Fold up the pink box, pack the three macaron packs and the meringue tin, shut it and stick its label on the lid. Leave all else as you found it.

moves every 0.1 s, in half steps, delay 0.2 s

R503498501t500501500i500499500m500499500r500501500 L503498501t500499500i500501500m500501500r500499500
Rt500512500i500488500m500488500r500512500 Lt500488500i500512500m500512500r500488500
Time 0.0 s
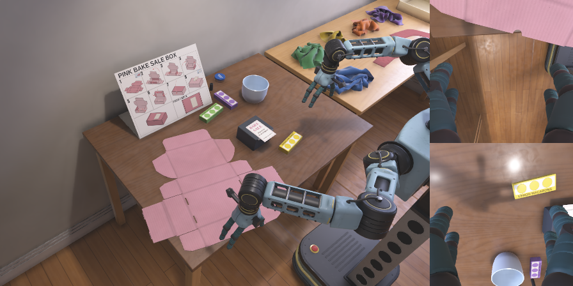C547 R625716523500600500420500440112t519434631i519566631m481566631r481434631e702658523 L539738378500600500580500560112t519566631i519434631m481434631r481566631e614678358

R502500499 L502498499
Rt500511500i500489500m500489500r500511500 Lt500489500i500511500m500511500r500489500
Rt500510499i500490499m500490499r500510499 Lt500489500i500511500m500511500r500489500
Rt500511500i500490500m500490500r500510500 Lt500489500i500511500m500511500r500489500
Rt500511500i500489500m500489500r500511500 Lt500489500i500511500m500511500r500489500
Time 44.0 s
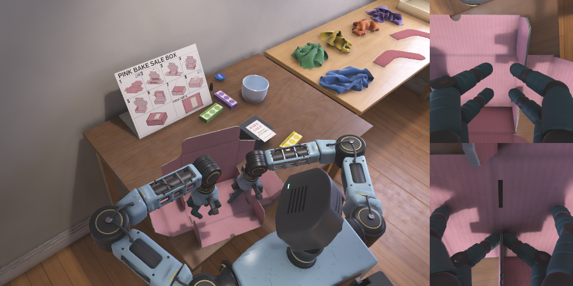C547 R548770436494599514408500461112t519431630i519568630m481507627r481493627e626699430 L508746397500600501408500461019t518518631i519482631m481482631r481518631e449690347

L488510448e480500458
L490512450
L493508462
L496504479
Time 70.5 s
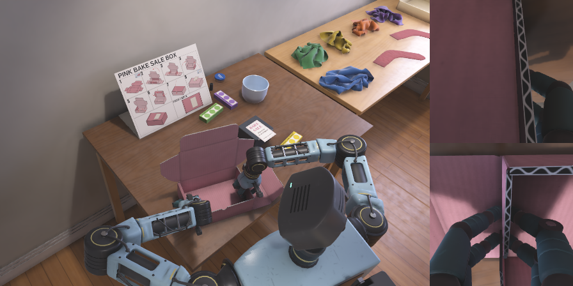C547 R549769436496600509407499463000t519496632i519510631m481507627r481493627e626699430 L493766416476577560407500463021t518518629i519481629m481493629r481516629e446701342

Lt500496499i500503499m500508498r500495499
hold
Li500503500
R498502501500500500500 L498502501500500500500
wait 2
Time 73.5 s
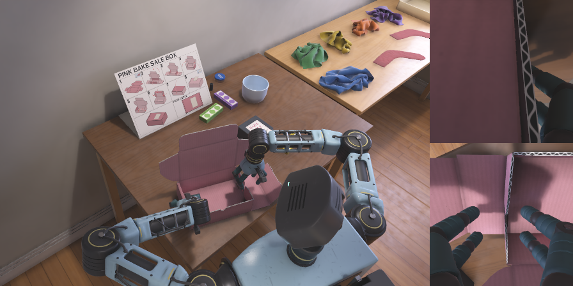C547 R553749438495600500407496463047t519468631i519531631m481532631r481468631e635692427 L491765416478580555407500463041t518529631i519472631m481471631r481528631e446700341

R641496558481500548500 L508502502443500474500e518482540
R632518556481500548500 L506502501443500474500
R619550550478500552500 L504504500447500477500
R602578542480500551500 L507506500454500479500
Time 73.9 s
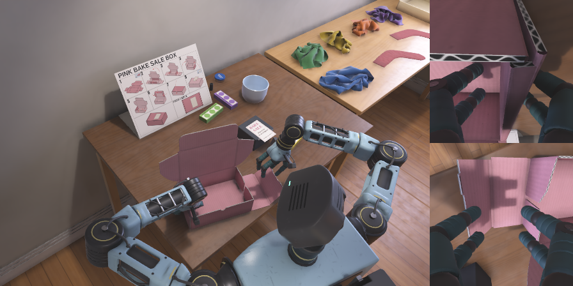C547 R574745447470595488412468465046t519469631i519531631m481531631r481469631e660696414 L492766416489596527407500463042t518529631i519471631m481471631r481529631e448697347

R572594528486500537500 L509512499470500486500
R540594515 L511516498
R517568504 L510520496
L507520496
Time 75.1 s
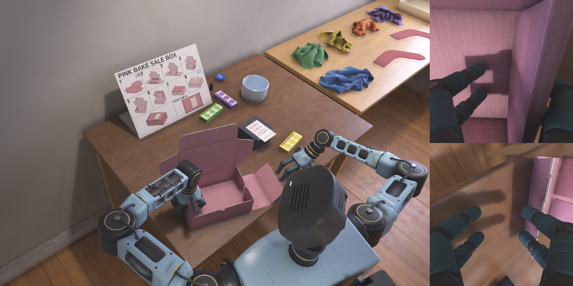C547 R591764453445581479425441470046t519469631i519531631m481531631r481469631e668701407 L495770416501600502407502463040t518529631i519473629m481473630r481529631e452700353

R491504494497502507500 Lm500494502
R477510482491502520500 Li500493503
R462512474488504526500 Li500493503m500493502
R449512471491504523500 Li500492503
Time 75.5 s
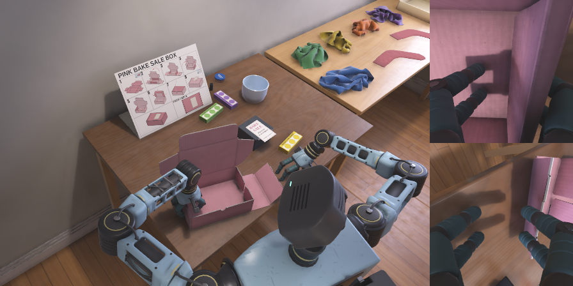C547 R589764452442579478427438471046t519469631i519531631m481531631r481469631e668702407 L495770416502600502407502463040t518529631i519473630m481473631r481529631e452700353

R439508470495502515500 Lm500492501
R431504470 Li500491503m500492501
R429502469 Lm500492501
R427502471 Li500490503
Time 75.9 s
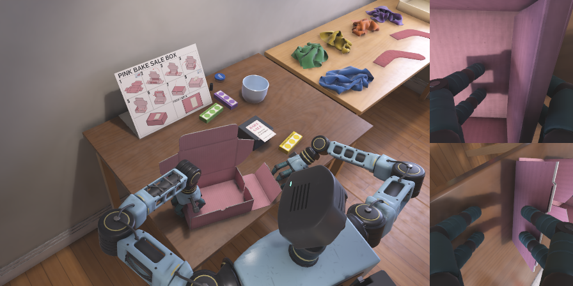C547 R580766447434571476433430474045t519469631i519531631m481531631r481469631e666703408 L495770416502600502407502463040t518529631i519473631m481471631r481529631e452700353

R433502473
R441502478i500501500 Li500489503
R453502482i500502500 Lm500496501
R464502485i500503500e485498514 Li500488503m500497501
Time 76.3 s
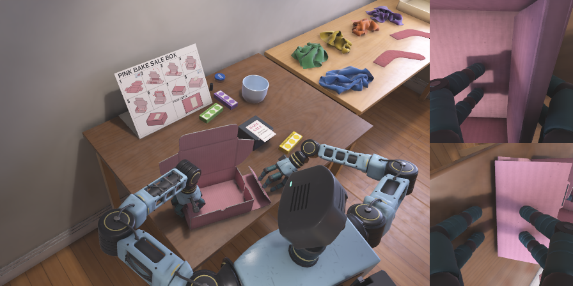C547 R569766443434571475434430474043t519470631i519529631m481531631r481469631e663705411 L495770416502600502407502463040t518529631i519473631m481468631r481529631e452700353

R475502490i500504500
Rt500498500 Li500487502m500498500
R491504496i500503500 Lm500499500
R491504496 L501518497i500486502
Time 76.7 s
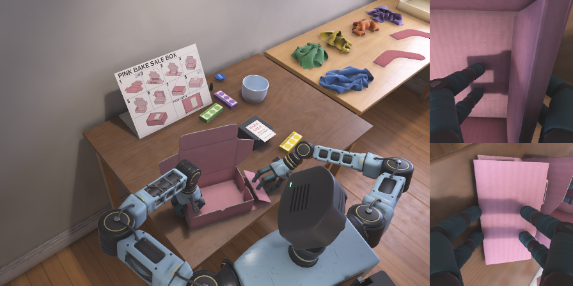C547 R565766442434571476433430474046t519469631i519531631m481531631r481468631e661705413 L495770416502600502407502463040t518529631i519473631m481468632r481529631e452700353

Li500485502m500499500
Ri500502501r500501501 Li500484502
Rt500501500i500499500m500498500r500502500 Lm500500501
R492498495t500505499i500493499m500493499r500507499 Li500483502m500501500
R491492496t500506500i500491499m500491499r500509499
R490484495m500493499 Li500482502
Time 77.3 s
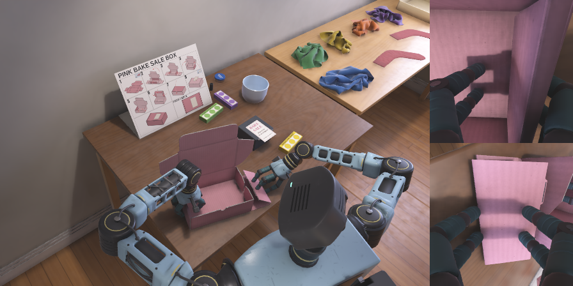C547 R565765442434572476433430474047t519468631i519532631m481529631r481468631e661704413 L495770416502600502407502463040t518529631i519473631m481468631r481529631e452700353

R487476494i500496500m500497500 Li500481502m500501500
R483470492t500505499i500499500m500498500 Lm500502500
R480466491t500504499i500502500m500501500r500506499 Li500480502
R475462490t500503500i500504501m500503501r500504500 Li500479502
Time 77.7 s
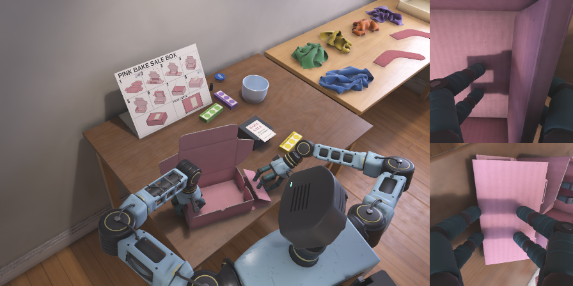C547 R565762441435572476433430474041t519469631i519526630m481523630r481469631e661704413 L495770416502600502407502463040t518530631i519473631m481469631r481529631e452700353

R471460488t500501500i500505501m500504501r500502500 Lm500503500
R467460485i500502501m500504501r500501501 Li500478502
R468460487t500502500i500499500m500501500r500502500
R465462486m500501500 Li500478501m500504499
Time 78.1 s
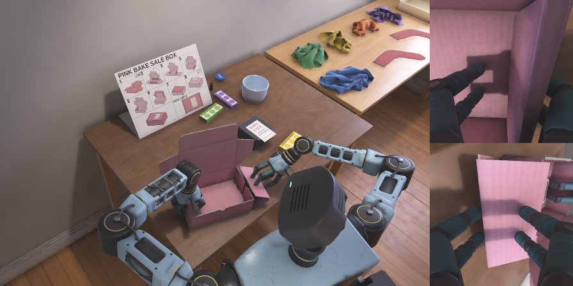C547 R560756440434571476433430474043t519470631i519529631m481526631r481470631e660702414 L495770416502600502407502463041t518529631i519472631m481468631r481529631e452700353

R462466484i500499500
R462478484t500501500 Lm500504499
R464494485m500501500r500501500 Lm500502500
R471508488504500500500 Lm500499500
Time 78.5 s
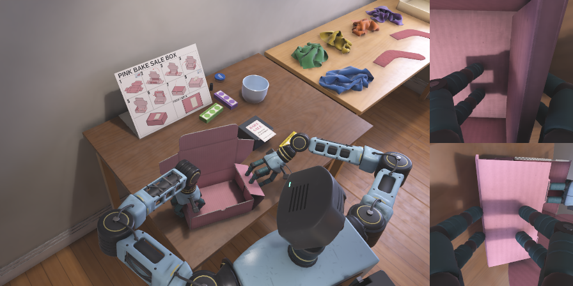C547 R554750438434571476433430474042t519470631i519528631m481527631r481470631e658701416 L495770416502600502407502463042t518529631i519471631m481471631r481529631e452700352

R476518489511502498500
R476520489522502493500e488488510 Li500478502m500498501
R478520488532502487500 Le505496508
R474516486540504482500 Lm500498501
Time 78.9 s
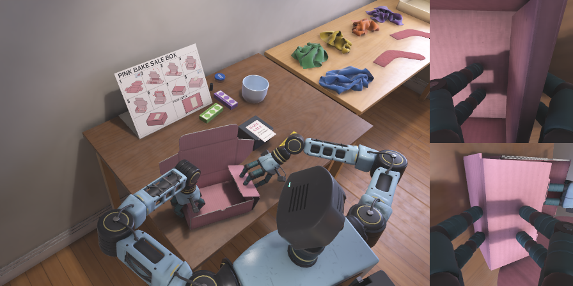C547 R550752436435573480432432471042t519471631i519529631m481527631r481470631e655701418 L495770416502600502407502463042t518529631i519471631m481471631r481529631e452700353

R473516484544506477500
R475516487551510475500
R480516491556514476500
R486516492562516478500
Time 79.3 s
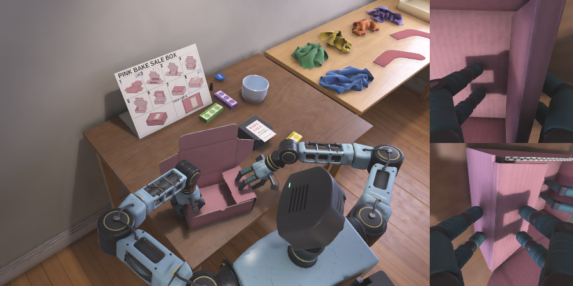C547 R546755434445584500424450459042t519471631i519529631m481527631r481471631e651697421 L495770416502600502407502463043t518529631i519471631m481471631r481529631e452699353

R488512496563516479500 Lm500498500
R490508499545512486500
R494502502526508493500 Lm500497500
Ri500500499
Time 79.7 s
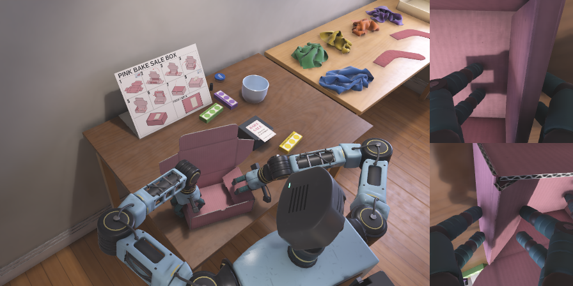C547 R544757433457585532415475453042t519470631i519529631m481527631r481470631e642696425 L495770416502600502407502463043t518529631i519471631m481471631r481529631e452699353

hold
Lm500501500
hold
Li500477501
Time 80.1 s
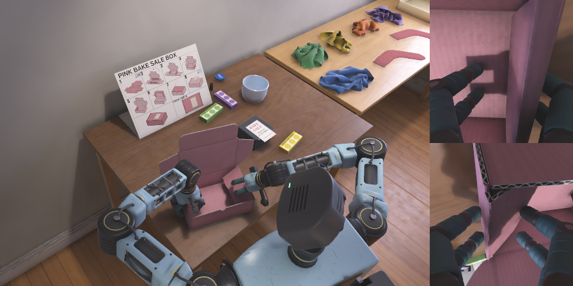C547 R544757434459583536414478454044t519470631i519530630m481527631r481469631e640696426 L495770416502600502407502463042t518529631i519471631m481469631r481529631e452699353

R500504504502504503500t500507499i500491499m500492498r500510498
R502508506507512507500t500513497i500482496m500483495r500520495
R501512509511518510500t500514497i500481496m500482495r500520495
R501512509515522512500t500514497i500483496m500485496r500520495 Lm500501500
R499514510515520512500t500514497i500487497m500489497r500519494 Li500478502m500501500
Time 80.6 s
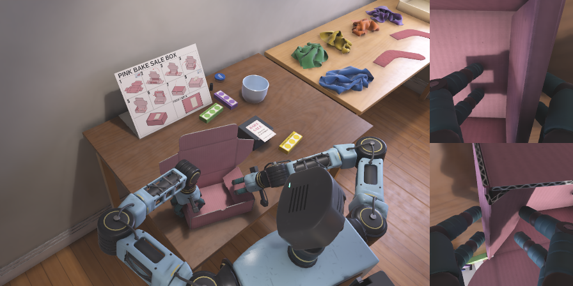C547 R544758434459582540413477457033t519474630i519523629m481518628r481475630e640697426 L495770416502600502407502463043t518529631i519470631m481470631r481529631e452699353

R498516508514518510500t500513497i500490497
R499518506511512510500t500514497i500488497m500492497r500516494 Li500483501
R499520506508508509500i500488496m500489495 Lt500497500i500501500m500504500r500496500
R499522506505506508500t500513497i500483494m500488495r500516493 Lt500494499i500516498m500509498r500491498
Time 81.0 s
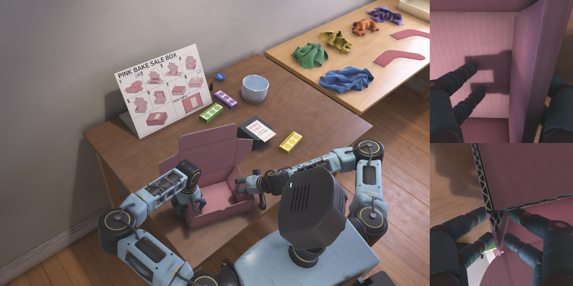C547 R545759436459576551410475464019t519480628i519515628m481510627r481485629e640700426 L495770416502600502407503463054t518530631i519459632m481471631r481530631e452699353

R502524506504504507500t500513496i500482492m500486493r500516492 Lt500493499i500521498m500510498r500489498
R502526506505504504500 Li500520498
R503526508t501514496i500481491m500483492r500517492
R503526508502504503500t501514496i500480491m500481491r500517491
